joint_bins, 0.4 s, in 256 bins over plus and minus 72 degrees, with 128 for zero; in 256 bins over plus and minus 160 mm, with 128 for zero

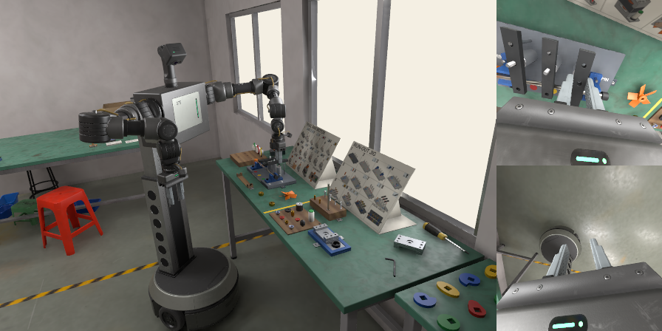R joints 115 70 -121 130 -79 1 -22, 364 -433 217, 0 0 -100, -17 -98 0, 41. L joints 97 44 -123 108 -61 -4 20, 472 333 115, 0 0 -100, 75 -67 0, 23. Torso joints 812. Base. Camera 1220 -1357 810, -46 81 -36, 88 47 -7

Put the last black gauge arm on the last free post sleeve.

128 128 128 128 128 128 128 95 123 127 128 125 131 125 126 1 128 128 128 128
